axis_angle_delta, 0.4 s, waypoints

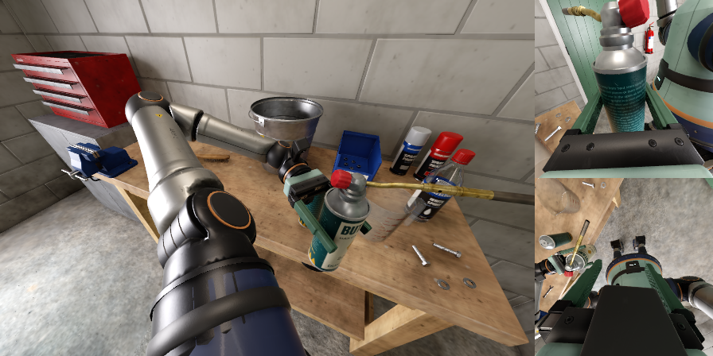R 281 23 1322, 0 0 -100, -26 -97 0, 80. L 254 189 1101, 9 -99 -12, -100 -9 0, 65. Camera 71 80 1361, 28 72 -63, 93 -36 0

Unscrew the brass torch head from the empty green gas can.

right position: -0.4 3.3 -3.9; rotation: 0.01 0.00 -1.00 24.4
left position: 1.8 -9.5 1.0; rotation: -0.02 -0.01 -1.00 16.2; gripper: 5.5
